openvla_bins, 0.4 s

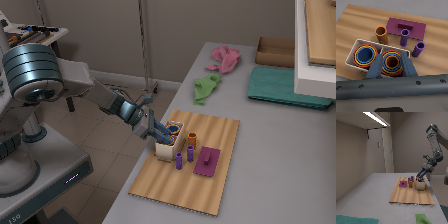R -3 82 1022, 77 51 39, 2 58 -81, 36. Camera 761, -4 -81 -59

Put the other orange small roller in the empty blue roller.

149 109 122 128 134 129 109
